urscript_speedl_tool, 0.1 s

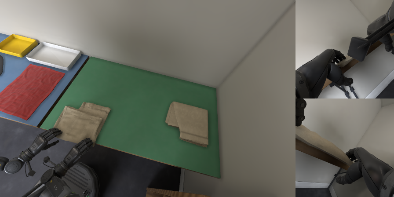R -282 898 210, 51 59 63, 37 -81 45, 73, tips 15 3 125, 21 90 126, 4 90 125, -12 91 122, -27 88 109. L -462 898 251, 51 59 63, -37 81 -46, 70, tips 15 -4 125, 21 -90 126, 4 -88 125, -13 -88 122, -27 -90 109. Base. Camera 885, 9 84 54, 99 -11 0

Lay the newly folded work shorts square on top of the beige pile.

speedl(in_tool([0.000, 0.015, 0.004, -0.18, 0.01, 0.00]), a=5) # right
rq_move(81) # right
set_thumb([0.000, 0.023, 0.000]) # right
set_index([0.000, 0.000, 0.000]) # right
set_middle([0.000, -0.014, 0.000]) # right
set_ring([0.000, -0.017, 0.000]) # right
set_little([0.004, -0.011, -0.002]) # right
speedl(in_tool([0.000, -0.012, 0.002, 0.13, 0.05, 0.00]), a=5) # left
rq_move(86) # left
set_thumb([0.000, -0.011, 0.000]) # left
set_index([0.000, 0.000, 0.000]) # left
set_middle([0.000, 0.015, 0.001]) # left
set_ring([0.000, 0.012, 0.000]) # left
set_little([0.000, 0.014, -0.001]) # left
set_base([0.000, 0.000, 0.00])
